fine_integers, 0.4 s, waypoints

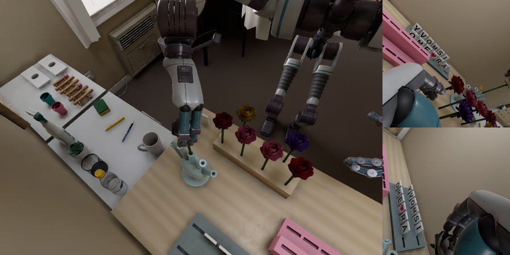R 903 -295 351, 31 -9 -95, 78 59 20, 73, tips 22 11 153, 30 105 155, 6 105 155. L 695 145 249, -17 -97 -15, -93 11 34, 119, tips 21 14 152, 30 -130 154, 6 -130 154. Base. Camera 1133 -103 807, -43 -32 -84, -45 89 -11
90342,-29530,35127,12820,25047,891,7342,2152,1115,15331,3003,10488,15508,564,10505,15474,69537,14530,24906,13629,-11460,7683,11900,2138,1356,15192,2994,-12967,15357,577,-13018,15446,0,0,0

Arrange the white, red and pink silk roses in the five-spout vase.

90342,-29530,35527,12800,25132,1044,7676,2163,898,15328,2999,10653,15503,569,10580,15473,69540,14500,24882,13630,-11460,7684,11900,2134,1348,15195,2993,-12954,15362,577,-13005,15450,-1,1,0
